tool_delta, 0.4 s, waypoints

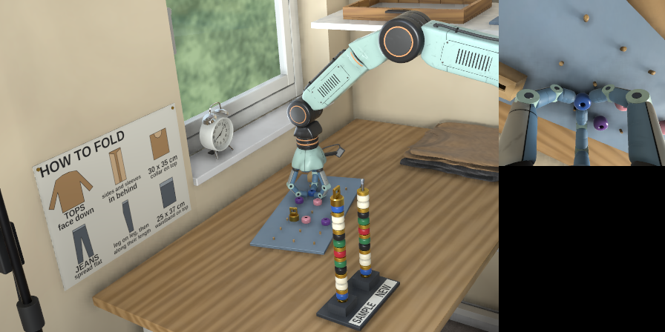R 91 810 1613, 1 100 0, -33 0 -94, 22, tips 0 -19 133, 17 10 133, -16 9 133. Base. Camera 817, -4 40 92, 99 10 0

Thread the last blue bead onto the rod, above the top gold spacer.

R500500503500500500499t500497500i501500499m506497500 B500500500
